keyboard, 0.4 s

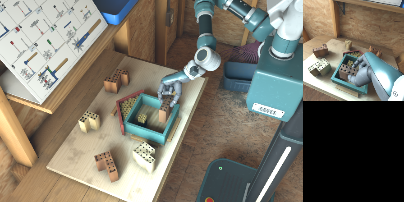R 53 901 777, -18 88 -43, -92 0 39, 12, tips 15 28 124, 15 66 125, 6 45 63, -10 42 56, -22 41 51. Base. Camera 1077, 0 75 66, 100 1 0

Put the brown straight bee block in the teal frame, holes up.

> a2 f27 w1 q1 x12
